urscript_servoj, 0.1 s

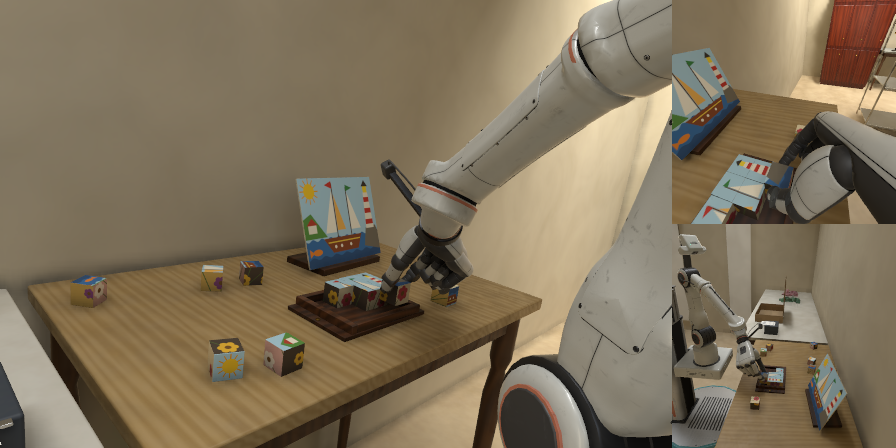R joints 29 -17 142 -67 25 117, 473 -274 66, 54 0 -84, 0 -100 0, 19, tips 22 39 176, 23 94 178, 9 64 89, -14 62 80, -31 59 73. Torso joints 335. Base. Camera -23 416 349, 69 -70 -21, -69 -71 11
servoj([0.5054, -0.3026, 2.4746, -1.1684, 0.4276, 2.0472])
rq_move(220)
set_thumb([0.022, 0.039, 0.176])
set_index([0.023, 0.094, 0.178])
set_middle([0.009, 0.064, 0.089])
set_ring([-0.014, 0.062, 0.080])
set_little([-0.031, 0.059, 0.073])
set_torso([0.335])
set_base([0.000, 0.000, 0.0000])

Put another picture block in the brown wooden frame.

servoj([0.5127, -0.2846, 2.4853, -1.2288, 0.4064, 2.1193])
rq_move(248)
set_thumb([0.024, 0.059, 0.171])
set_index([0.025, 0.074, 0.172])
set_ring([-0.015, 0.061, 0.080])
set_little([-0.030, 0.059, 0.073])
